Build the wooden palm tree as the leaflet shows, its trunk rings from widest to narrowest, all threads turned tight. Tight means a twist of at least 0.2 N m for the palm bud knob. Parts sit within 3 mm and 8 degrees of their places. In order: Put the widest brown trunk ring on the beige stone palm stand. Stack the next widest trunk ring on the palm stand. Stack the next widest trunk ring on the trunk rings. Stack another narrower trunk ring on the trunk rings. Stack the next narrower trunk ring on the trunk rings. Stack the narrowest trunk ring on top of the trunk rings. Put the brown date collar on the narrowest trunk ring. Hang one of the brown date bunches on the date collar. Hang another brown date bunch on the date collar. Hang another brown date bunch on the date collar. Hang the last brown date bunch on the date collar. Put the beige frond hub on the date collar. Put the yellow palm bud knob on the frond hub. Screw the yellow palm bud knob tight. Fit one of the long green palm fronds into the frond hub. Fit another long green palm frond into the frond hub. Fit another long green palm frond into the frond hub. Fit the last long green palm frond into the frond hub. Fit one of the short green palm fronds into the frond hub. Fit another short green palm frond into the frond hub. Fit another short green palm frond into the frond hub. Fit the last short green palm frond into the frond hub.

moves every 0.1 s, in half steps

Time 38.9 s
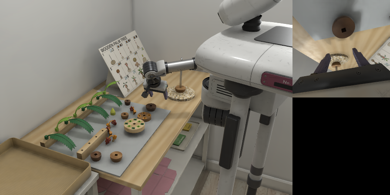C527 R514679595520584550408500539070e589619564

R443504448e445466511
R464502466498496500500e460470504
R485502485
hold
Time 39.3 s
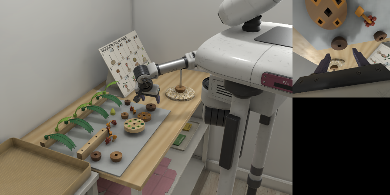C527 R504680585519585550407500536070e580614565

R500500500
hold
R500502500
R500508500
R500518498
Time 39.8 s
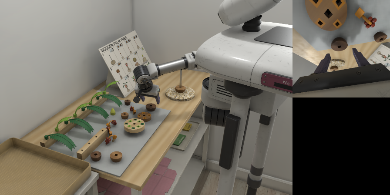C527 R504681585519585549407500536070e580615565

R501532496
R501542496
R500538498
R500526500
